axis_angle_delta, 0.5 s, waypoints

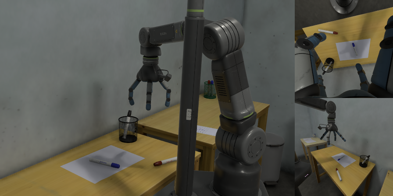R 279 312 1042, 0 0 -100, -7 100 0, 117, tips 0 -68 147, 115 0 129, 0 65 147, -115 0 129. Camera -1017 188 1433, 96 10 -28, 11 -99 3

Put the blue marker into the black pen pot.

position: 4.7 3.6 -8.7; rotation: 0.07 -0.03 1.00 20.0; gripper: 8.6; thumb: 0.0 1.4 0.0; index: 0.0 0.0 0.0; middle: 0.0 -2.1 0.0; ring: 0.0 0.0 0.0
